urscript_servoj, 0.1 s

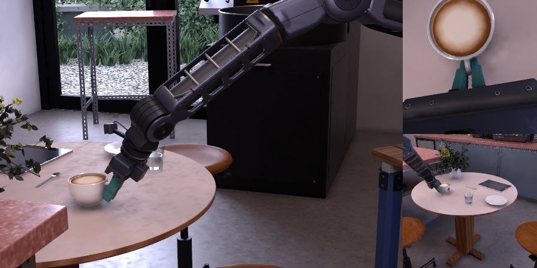R joints -72 67 8 58 -44 34 -118, 461 919 32, 38 36 -85, 69 -73 0, 8. Camera -961 1366 572, 87 -42 -26, -44 -90 -2
servoj([-1.2525, 1.1695, 0.1428, 1.0191, -0.7648, 0.5892, -2.0552])
rq_move(237)

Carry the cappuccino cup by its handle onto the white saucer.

servoj([-1.2414, 1.1264, 0.1351, 1.0716, -0.7723, 0.5697, -2.0482])
rq_move(255)
